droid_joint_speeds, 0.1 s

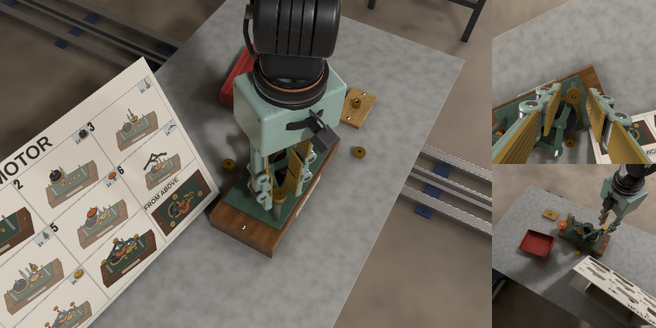R joints -24 53 72 0 55 -34, 899 393 148, -1 0 -100, 85 -53 -1, 42. Torso joints 155. Camera 1309 573 834, -50 -30 -81, -51 86 0

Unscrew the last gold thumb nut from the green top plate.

[0.00, 0.00, 0.01, 0.00, -0.01, 0.00, 0.76, 0.000]
